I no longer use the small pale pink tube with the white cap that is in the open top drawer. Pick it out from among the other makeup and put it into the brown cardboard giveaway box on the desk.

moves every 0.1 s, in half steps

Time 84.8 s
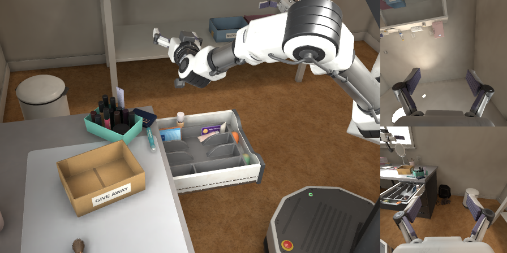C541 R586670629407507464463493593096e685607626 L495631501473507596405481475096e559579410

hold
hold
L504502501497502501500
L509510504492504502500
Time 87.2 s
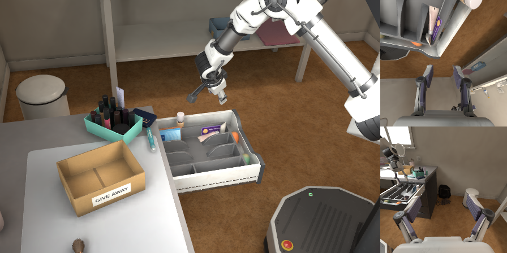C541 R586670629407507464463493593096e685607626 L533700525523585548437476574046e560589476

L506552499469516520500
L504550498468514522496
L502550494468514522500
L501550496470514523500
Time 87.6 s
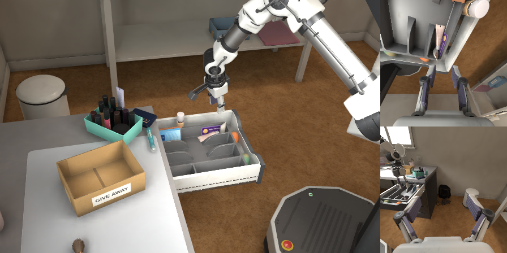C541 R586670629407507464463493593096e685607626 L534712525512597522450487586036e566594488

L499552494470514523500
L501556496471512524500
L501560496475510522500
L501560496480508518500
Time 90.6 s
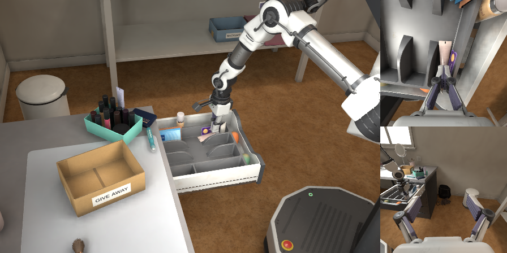C541 R586670629407507464463493593096e685607626 L535739524494600498460500592000e569615503

L502510497
L502508497
L501504498
L501506498
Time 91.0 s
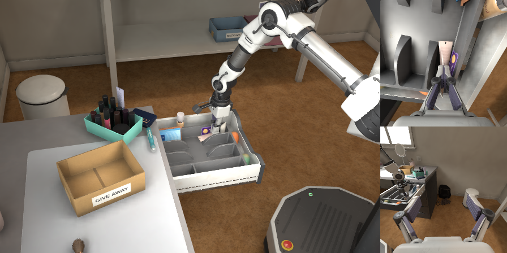C541 R586670629407507464463493593096e685607626 L535741524494600498460500592000e569617504

L501506498
L501498498
hold
L499498497
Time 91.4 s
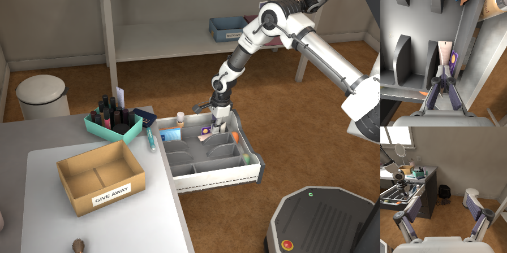C541 R586670629407507464463493593096e685607626 L535741524494600498460500592000e569617504

hold
hold
hold
L501500498
L499502497
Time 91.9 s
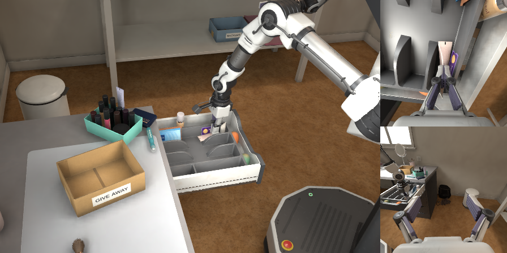C541 R586670629407507464463493593096e685607626 L535741524494600498460500592000e568617504

L493502495
L487502494500498500500
L480502491500494500500
L476502489500492500500
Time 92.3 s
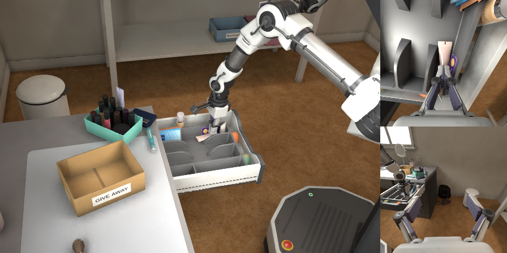C541 R586670629407507464463493593096e685607626 L532741524495600497459500591000e566618502

L473502486500486500500
L471502485499480502500
L471502485499476502500
L476502486500474500500
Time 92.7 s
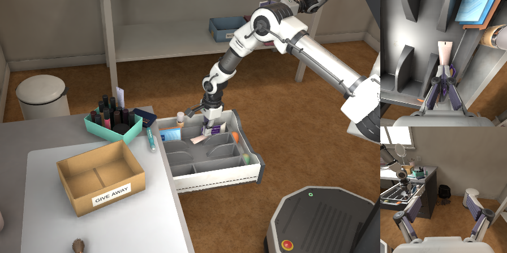C541 R586670629407507464463493593096e685607626 L527741521495600496448500585000e562619499

L480502486500476500500
L485498487499480502500
L486482488498488503500
L485464487497494505534
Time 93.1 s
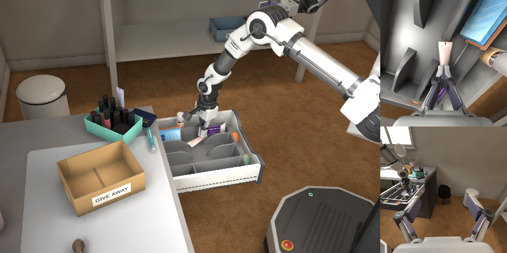C541 R586670629407507464463493593096e685607626 L523740519495600495436501577000e560619496

L470458477495498507500
L458466466494500508500
L465480473
hold
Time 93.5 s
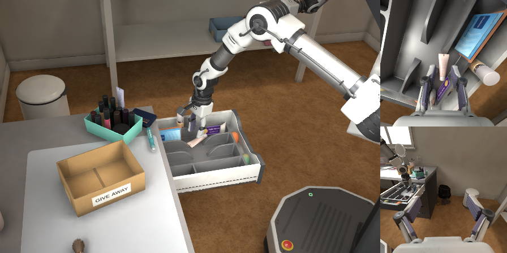C541 R586670629407507464463493593096e685607626 L516733514491599492436500577034e558614493

L499498497
hold
hold
hold
hold
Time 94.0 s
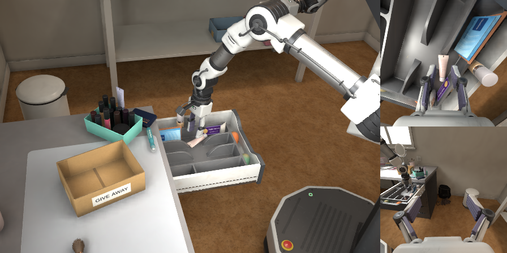C541 R586670629407507464463493593096e685607626 L516733514491599492436500577034e558614493

hold
hold
L502498497
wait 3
L501508498
L503520499500502500500
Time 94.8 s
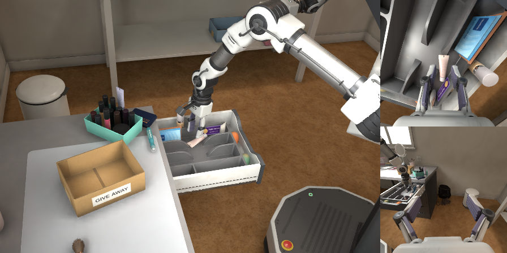C541 R586670629407507464463493593096e685607626 L516733514491599492436500577034e558614493

L504534501
L503540502502502501500
L503536499
L501528498
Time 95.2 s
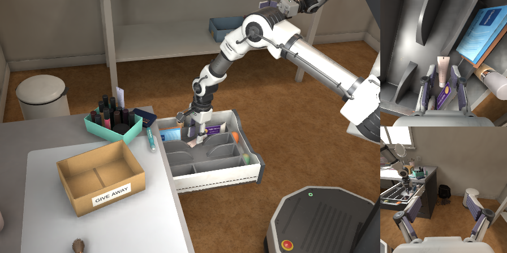C541 R586670629407507464463493593096e685607626 L517741514491599492437500577034e556620494

L499518497
L499512497
L501506498
hold
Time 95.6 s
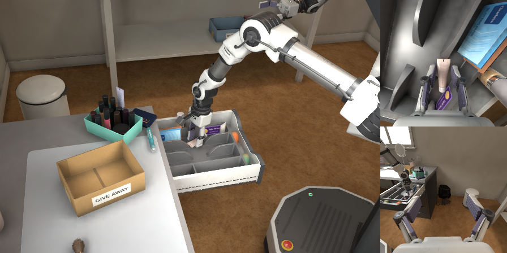C541 R586670629407507464463493593096e685607626 L517744514491599493437500577034e555623494

hold
L502498497500500500495
hold
hold
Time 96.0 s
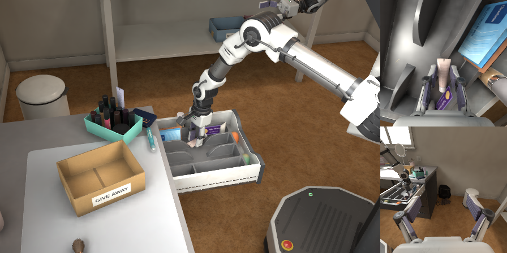C541 R586670629407507464463493593096e685607626 L517744514491599492437500577029e555623494

hold
L498498499500500500490
hold
hold
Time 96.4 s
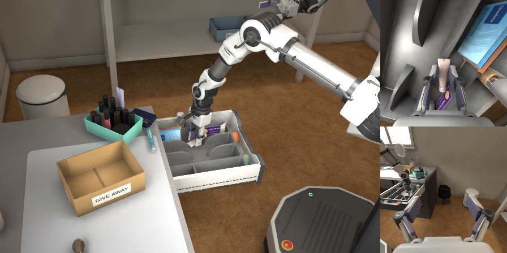C541 R586670629407507464463493593096e685607626 L517744514491599492437500577024e555623494

hold
hold
hold
L501490496
L499478494497500501500
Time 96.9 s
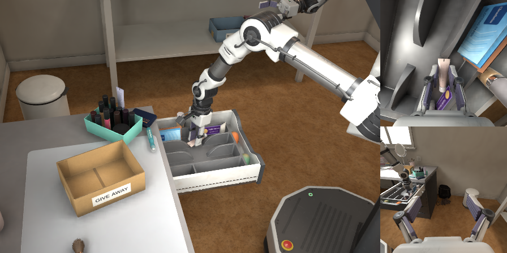C541 R586670629407507464463493593096e685607626 L516743514490599492437500577023e555623494

L497456493490500500500
L497440493482500502500
L497428491473500504500
L496430488466500503500
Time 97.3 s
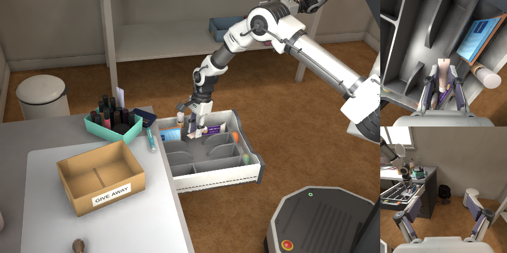C541 R586670629407507464463493593096e685607626 L516731513489597478437510577023e559616495

L496436488462500503500
L495442489461500504500
L496446488459502506500
L495446487459502506500
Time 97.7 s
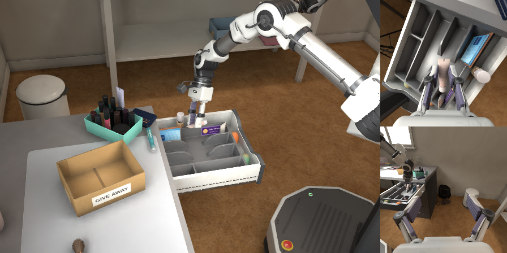C541 R586670629407507464463493593096e685607626 L515719511486587453437528572023e565615500

L494444484459500506500
L491440482459500506500
L486432474459500506500
L481422465461498504500
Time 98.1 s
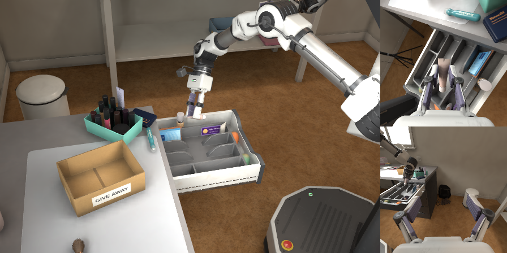C541 R586670629407507464463493593096e685607626 L513708508483573434435543563023e567617502

L471416454467498502500
L463418441474498499500
L453426427482498498500
L446438419489498495500
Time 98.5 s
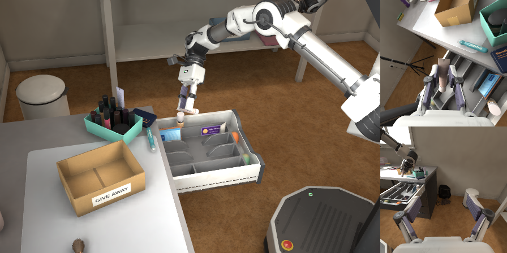C541 R586670629407507464463493593096e685607626 L504691495485559421435554553023e563613497

L441452413495500494500
L440464410496502495500
L438474407498504496500
L438478407499506497500
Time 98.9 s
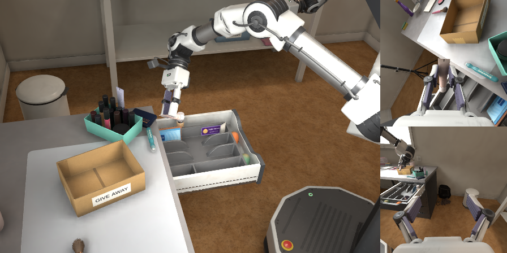C541 R586670629407507464463493593096e685607626 L492683477486558420437558552023e555608485

L437482408499506497500
L435482407501506498500
L435484407507506497500
L435486407512508496500
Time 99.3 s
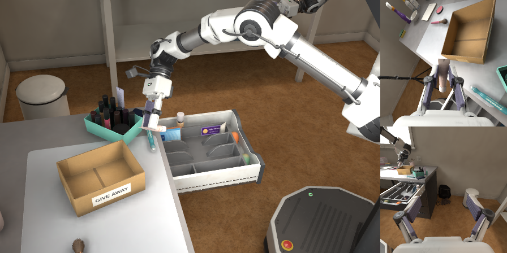C541 R586670629407507464463493593096e685607626 L478680458485561422441558556023e547605471

L438496414521508495500
L440506425531506494500
L449512441537506496500
L457516453539506496500
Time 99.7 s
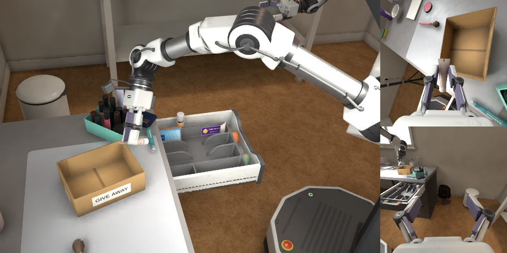C541 R586670629407507464463493593096e685608626 L467681444484576437445546570023e541603454

L463520465539504496500
L469522471539504496500
L473524476539504496500
L473522479538504497500
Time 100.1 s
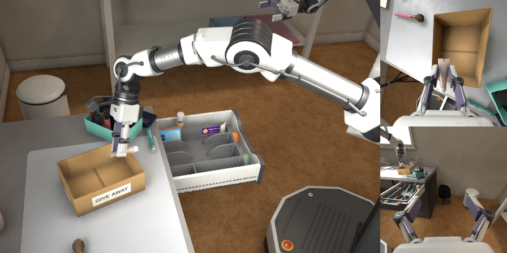C541 R586670629407507463463493593096e685608626 L460686439486591461449527581023e538605441

L475522480540504498500
L475522483539504500500
L480520484533502501500
L485516487526502501500
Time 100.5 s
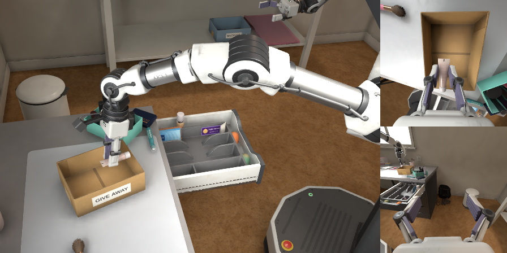C541 R586670629407507464463493593096e685608626 L455691435486598485450507586023e536609431

L491510492519502501500
L496504495512502501500
hold
L503500499
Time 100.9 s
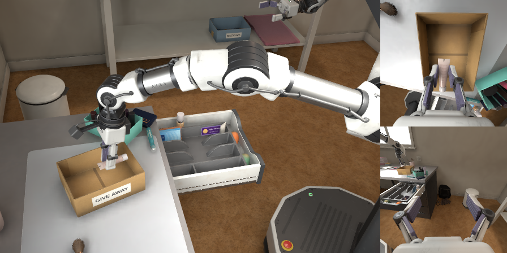C541 R586670629407507464463493593096e685608626 L454692435486599492451500587023e535611428

hold
hold
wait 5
L504506501501500498500
L504518501
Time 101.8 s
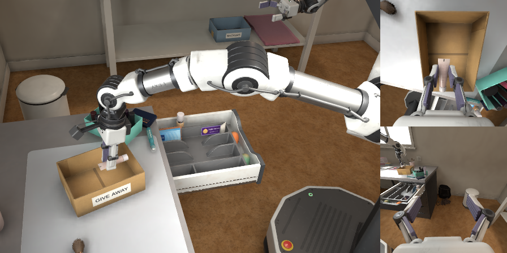C541 R586670629407507464463493593096e685607626 L454693435487599492451500587023e535611428

L504538501
L502554501502500501500
L503564499
L503566499
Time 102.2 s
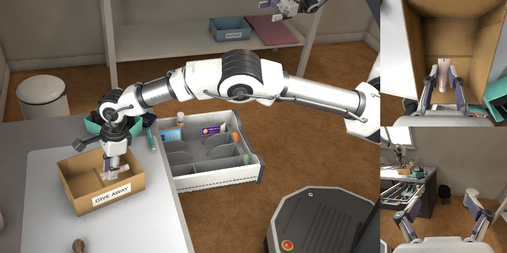C541 R586670629407507464463493593096e685608626 L454703435487599493451500587023e533617429

L503552499
L503538499
L503522499
L503512499
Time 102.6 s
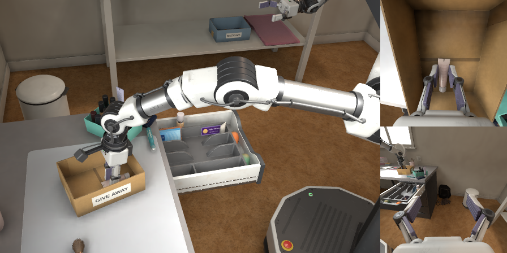C541 R586670629407507464463493593096e685608626 L454712435486599493451500587023e532622430

L503504499
hold
hold
hold
L501498498500500500513
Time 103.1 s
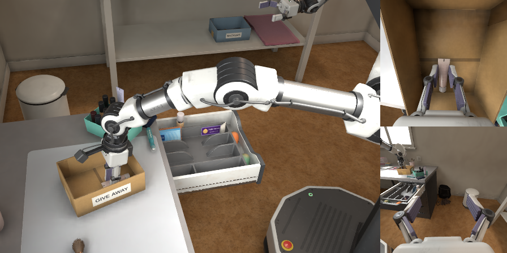C541 R586670629407507464463493593096e685608626 L454713435486599493451500587023e532623430

L501498498498500499514
L501492498
L503480499
L503460499
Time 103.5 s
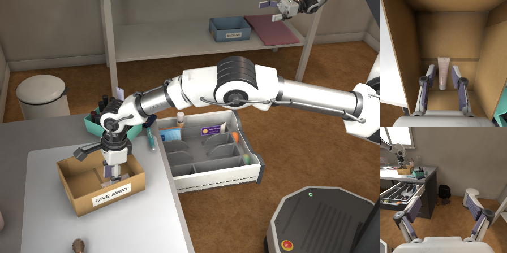C541 R586670629407507464463493593096e685608626 L454710435487599492451501587037e532622431

L504442498502500501506
L504420498501500503500
L504406498500500507504
L519408496499498519500
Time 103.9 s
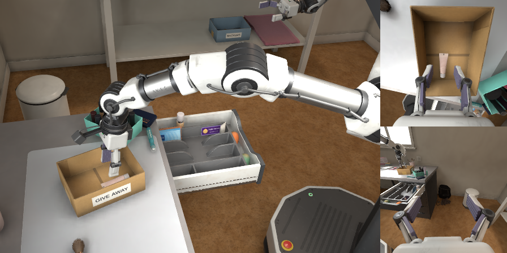C541 R586670629407507464463493593096e685608626 L454694435483598492451498587047e535612428

L537418496500498529500
L550440498501500530500
L550462498501502523503
L539482500500500514500
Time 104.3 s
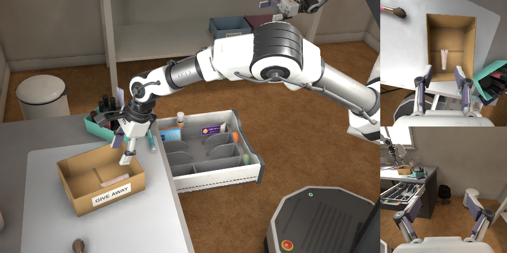C541 R586669629407507463463493593096e685608626 L464683435464593493453488587050e546593415

L526490501502500508500
L513496499
L507498497500500500500
hold
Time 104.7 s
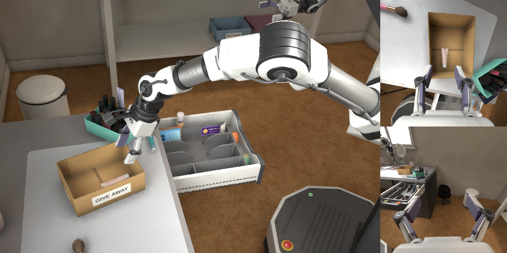C541 R586670629407507463463493593096e685607626 L466683435462592493453487587050e548591411

hold
hold
hold
hold
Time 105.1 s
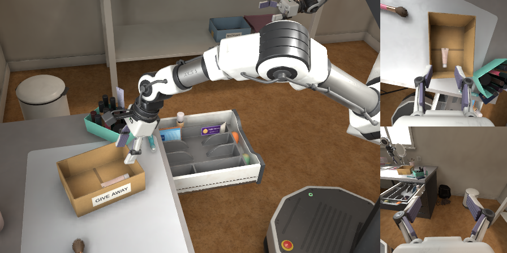C541 R586670629407507464463493593096e685607626 L466683435462592493453487587050e548591411

hold
hold
hold
hold
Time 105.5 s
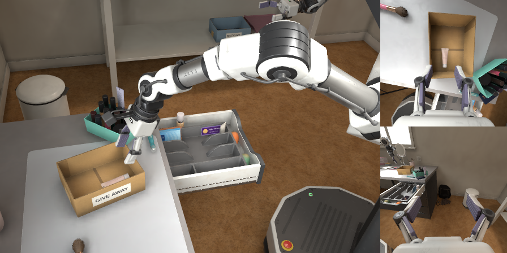C541 R586670629407507464463493593096e685607626 L466683435462592493453487587050e548591412

done
